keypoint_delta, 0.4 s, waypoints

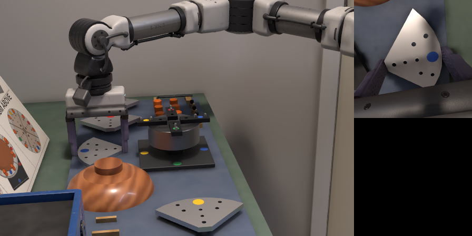R -167 425 986, 0 100 -1, -100 0 -9, 89. Camera 446, -1 35 94, 100 3 0

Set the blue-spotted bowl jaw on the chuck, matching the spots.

R500489500489501499511501501
